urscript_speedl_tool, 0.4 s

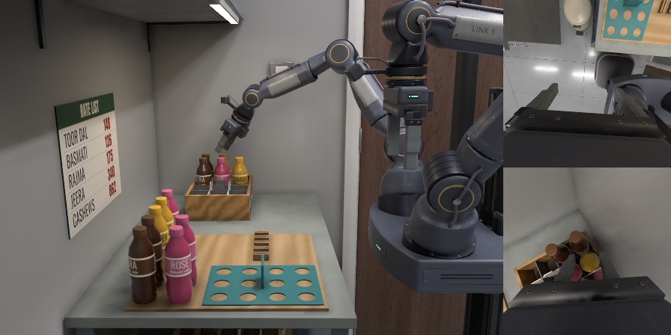R -108 314 1674, -51 82 26, 45 0 89, 45. L 258 174 826, 0 100 0, 5 0 100, 110. Base. Camera 510, 0 23 97, 100 2 0

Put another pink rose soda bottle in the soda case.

speedl(in_tool([-0.003, -0.171, -0.063, 0.11, 0.00, -0.16]), a=5) # right
rq_move(150) # right
speedl(in_tool([0.001, -0.001, 0.000, 0.00, 0.00, 0.00]), a=5) # left
rq_move(0) # left
set_base([0.000, 0.000, 0.000])
